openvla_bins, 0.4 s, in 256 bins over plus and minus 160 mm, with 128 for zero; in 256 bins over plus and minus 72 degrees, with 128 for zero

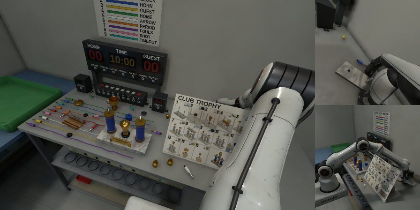R 389 87 933, -8 78 62, -18 -62 76, 70, tips 21 21 176, 34 112 178, 9 112 178, -14 57 93, -30 56 84. Base. Camera 634, 8 -78 -62

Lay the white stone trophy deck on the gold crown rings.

128 127 128 128 128 128 104 128 131 128 128 124 128 128 125 128 128 128 128 128 128 128 128 128 128
